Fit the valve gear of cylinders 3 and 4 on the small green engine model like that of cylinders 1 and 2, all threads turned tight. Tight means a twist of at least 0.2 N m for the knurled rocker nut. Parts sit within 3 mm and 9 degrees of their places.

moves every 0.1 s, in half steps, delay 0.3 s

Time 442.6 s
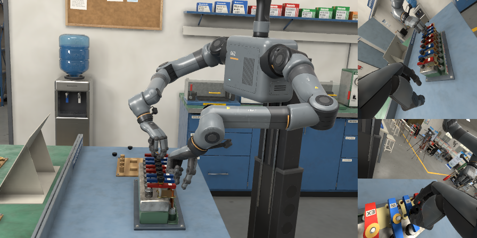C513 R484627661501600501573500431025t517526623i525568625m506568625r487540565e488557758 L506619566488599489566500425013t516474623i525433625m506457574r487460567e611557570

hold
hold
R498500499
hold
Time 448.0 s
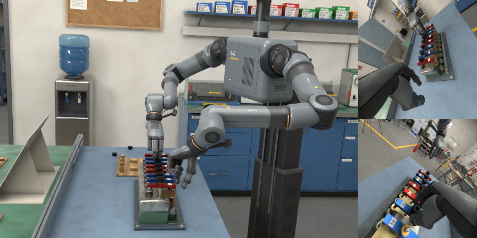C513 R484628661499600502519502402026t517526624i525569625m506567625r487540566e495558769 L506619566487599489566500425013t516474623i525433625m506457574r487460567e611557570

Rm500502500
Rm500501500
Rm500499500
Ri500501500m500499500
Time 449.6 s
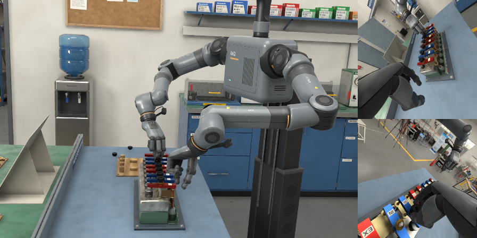C513 R483628661501600502537501407018t517531623i525567624m506564624r487540564e491555765 L506619566487599489566500425013t516474623i525433625m506457574r487460567e611557570

R503500499499596502500t502510497i500494498
R501500498501598503500r500501497
R501500498501598503500
R499500497501598503500
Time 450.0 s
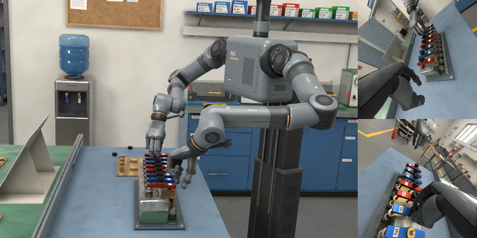C513 R484628661501600501467501406018t516530623i525565625m506563624r487540561e505569772 L506619566488599489566500425013t516474623i525433625m506457574r487460567e611557570

R499500497502598501500t503510497r500501499e554564415
R499500497502600501500
R497500496502598501500
R497500496502598501500e539528390
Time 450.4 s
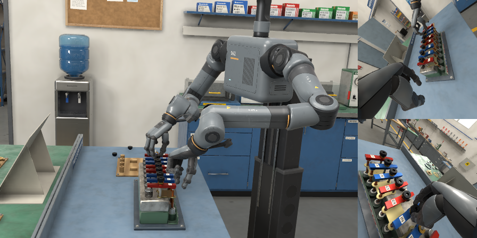C513 R484628661501600500412501452017t516530623i525565624m506563624r487541558e521587762 L506619566487599489566500425013t516474623i525433625m506457574r487460567e611557570

R497500496504598502500
R499500497504580502500
R499500497503540499500t503512497i500497499m500498499r500501499
hold
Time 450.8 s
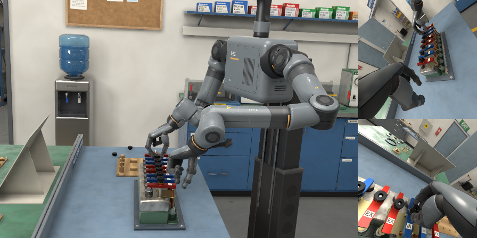C513 R484628660501600499403501523018t516529623i525564624m506562624r487542557e531596741 L506619566487599489566500425013t516474623i525433625m506457574r487460567e611557570

hold
hold
Rt502506499i500497500m500499500
R496500498500498500500t500501500i500499500m500499500
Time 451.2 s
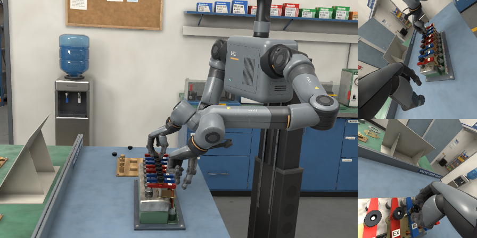C513 R484628660501600500417501556018t516530623i525565624m506563624r486543557e535597729 L506619566487599489566500425013t516474623i525433625m506457574r487460567e611557570

R498500499500496500500t500499500i500501500m500501500
R498500499501486498500t500499500i500502500m500502500
R498500499501454498500e478496549
R500500500500420500500
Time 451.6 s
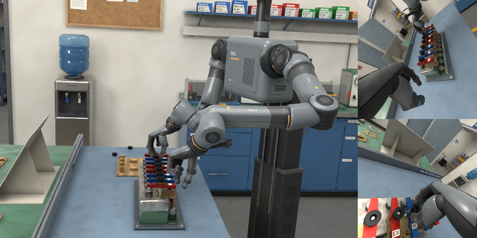C513 R484628660501600500417500556019t516529623i525565624m506563624r486543556e535597729 L506619566487599489566500425013t516474623i525433625m506457574r487460567e611557570

R501500503500406500500i500499500
R502500505501402498500e456470605
R502500505501402498500t500501499
R501500503500400500500
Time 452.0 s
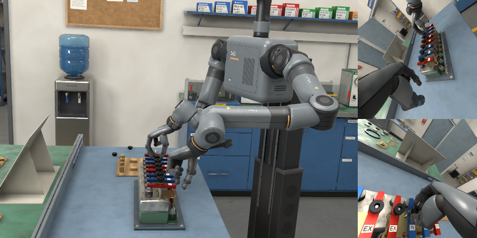C513 R483627660500600500404500527022t516527623i525567624m506565624r486543556e531596739 L506619566487599489566500425013t516474623i525433625m506457574r487460567e611557570

R502500501498400499500e443436583
R500500500499402497500
R499500502501400498500t499501500
R498500504499400497500
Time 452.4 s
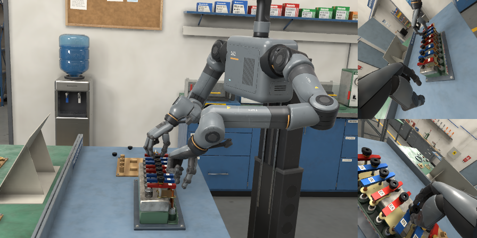C513 R484628660500600501411501455022t517527623i525566624m506565624r486543556e522588760 L506619566487599489566500425013t516474623i525433625m506457574r487460567e611557570

R498500504499402497500
R496498503498404499500
R496498500499404497500t500499500i500499499
R497500501501406498500i500498499
